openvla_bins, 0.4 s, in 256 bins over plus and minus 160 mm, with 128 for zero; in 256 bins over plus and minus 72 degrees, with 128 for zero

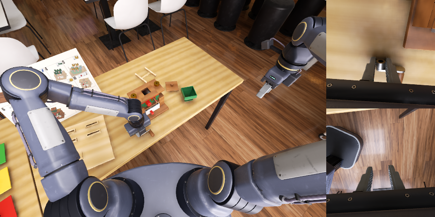R 370 -62 553, 1 54 84, 81 -50 31, 32. L -115 125 770, 0 53 84, 81 -50 31, 20. Base. Camera 733, 0 -54 -84

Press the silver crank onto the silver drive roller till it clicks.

118 124 137 131 126 129 1 128 123 121 128 128 128 0 128 128 128
